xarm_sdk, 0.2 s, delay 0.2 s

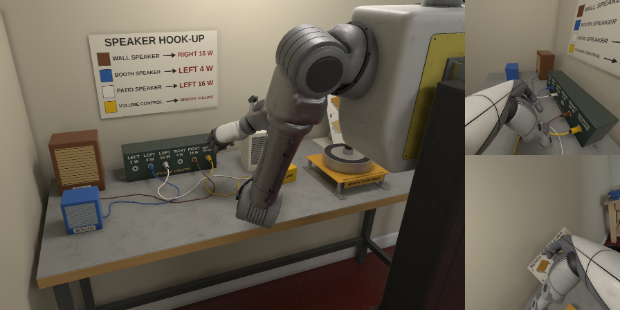R 552 -313 461, 68 54 -50, 56 -82 -12, 104, tips 9 -10 133, 25 112 135, 7 113 135, -11 113 131. L 609 251 161, 61 2 -79, 3 -100 0, 13, tips 16 -30 122, 18 -72 124, 7 -47 80, -11 -44 71. Base. Camera -482 576 675, 85 -29 -43, -32 -95 1
right.set_servo_cartesian([551.7, -313.0, 460.7, -166.6, -59.1, 23.0])
right.set_gripper_position(850)
right.move_thumb(8.8, -10.0, 133.1)
right.move_index(24.9, 112.3, 134.9)
right.move_middle(6.5, 112.7, 135.3)
right.move_ring(-11.4, 113.1, 131.3)
left.set_servo_cartesian([608.7, 250.8, 161.3, -180.0, -37.8, 1.5])
left.set_gripper_position(109)
left.move_thumb(16.3, -30.0, 122.5)
left.move_index(17.6, -71.9, 123.6)
left.move_middle(6.7, -47.1, 80.1)
left.move_ring(-10.8, -43.9, 71.2)
base.move(0.0, 0.0, 0.0)

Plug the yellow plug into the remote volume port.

right.set_servo_cartesian([552.2, -313.2, 460.4, -166.7, -59.0, 23.0])
left.set_servo_cartesian([594.3, 249.9, 168.6, -179.8, -39.8, 1.4])
left.set_gripper_position(106)
left.move_thumb(16.6, -29.7, 121.7)
left.move_index(17.6, -72.0, 123.5)
left.move_middle(6.6, -47.3, 80.5)
left.move_ring(-10.8, -43.9, 71.4)
base.move(-0.1, 0.0, 0.0)
